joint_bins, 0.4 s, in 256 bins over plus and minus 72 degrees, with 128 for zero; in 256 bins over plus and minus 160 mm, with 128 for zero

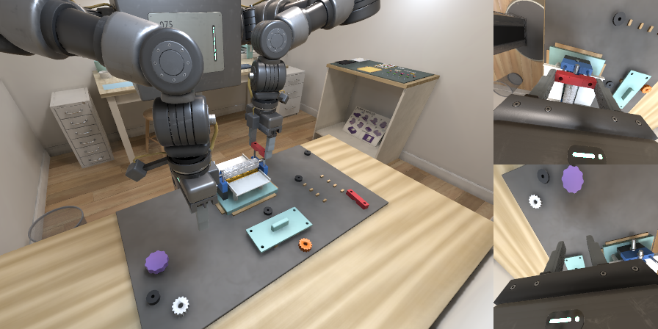R joints 103 18 -113 88 -72 13 70, 568 -165 141, 0 -1 -100, -100 0 0, 40. L joints 105 13 -110 122 -66 6 110, 407 87 137, -3 -3 -100, 100 4 -3, 71. Torso joints 770. Base. Camera 880 -238 497, -69 41 -59, 50 87 1

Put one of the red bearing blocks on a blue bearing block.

128 128 128 128 128 128 128 93 125 128 126 127 128 125 127 143 128 128 128 128
